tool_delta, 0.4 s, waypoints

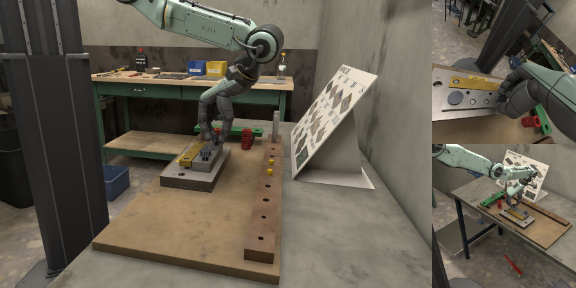R 4 225 720, 0 100 0, -73 0 68, 20, tips 20 35 148, 31 74 150, 8 74 150, -13 48 80. Base. Camera 321, 0 33 94, 100 -2 0

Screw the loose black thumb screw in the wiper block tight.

R500499500500500532482t501514497i499494498m500495498r500500496 B500500500
